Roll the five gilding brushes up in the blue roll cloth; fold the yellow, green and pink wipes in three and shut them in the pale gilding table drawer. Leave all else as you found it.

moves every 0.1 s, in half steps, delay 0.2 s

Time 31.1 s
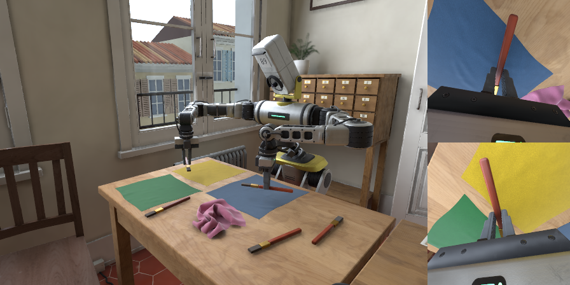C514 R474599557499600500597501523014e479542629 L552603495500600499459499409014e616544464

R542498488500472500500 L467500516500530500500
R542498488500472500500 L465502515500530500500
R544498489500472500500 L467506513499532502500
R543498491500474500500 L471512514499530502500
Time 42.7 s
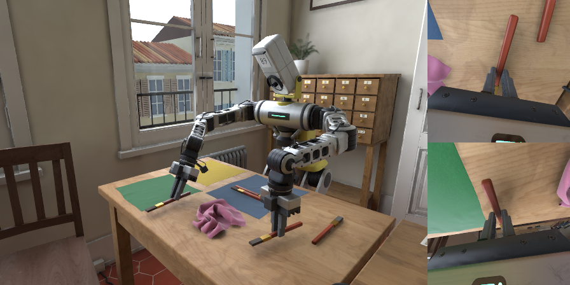C514 R466604483466586463573500432014e492549576 L549605426500600500551500414014e610544466

R516478533500478500500e471484546 L498486545501528498500
R517492539500474500500 L498494549501530498500
R519498542501472498500 L499498550500532500500
R521498544501472498500 L497498551502532501500e518494498
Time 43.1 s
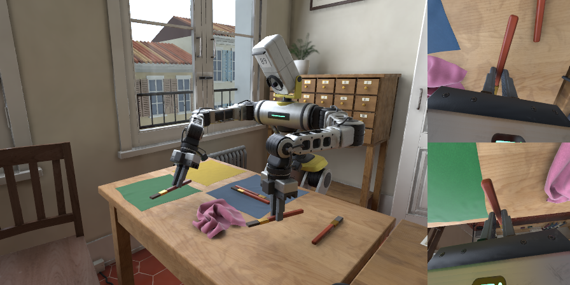C514 R469596489471586459582500442014e486546586 L549599434501600499536499407014e615542465

R521498541500472500500 L497498551503530499500e513490499
R521498541500472500500 L497498551500530500500
R519500542501470498500 L498498549500530500500
R519498542500470500500 L498498549500530500500
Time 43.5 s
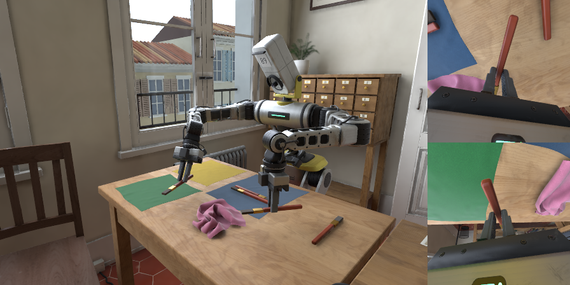C514 R473596499480586453592500461014e481547598 L549598445501600499512499401014e618541464

R519498542500472500500 L497498551500530500500
R521496544500472500500 L498498552503530499500
R521498544501472498500 L499498550503532499500
R518498544501472498500 L497498551500532500500
